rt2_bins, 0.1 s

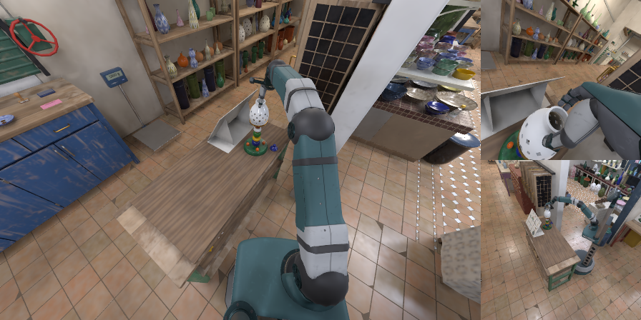R 790 167 376, 1 17 -99, 100 -3 0, 64, tips 15 8 124, 21 86 125, 4 86 125. Base. Head 7 52. Camera 15 182 847, 61 7 -79, 12 -99 0

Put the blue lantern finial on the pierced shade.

0 128 127 135 128 128 127 86 128 128 128 128 128 128 128 128 128 128 128 128 128 128
